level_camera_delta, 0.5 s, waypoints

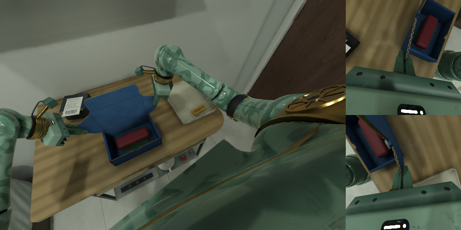R -77 452 391, -31 95 -6, -24 -2 97, 2. L -339 460 254, 43 82 39, 65 2 -76, 2. Base. Camera 1403, 0 82 58, 100 0 0

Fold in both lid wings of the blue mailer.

R500503466505569506499 L530504479509431500501
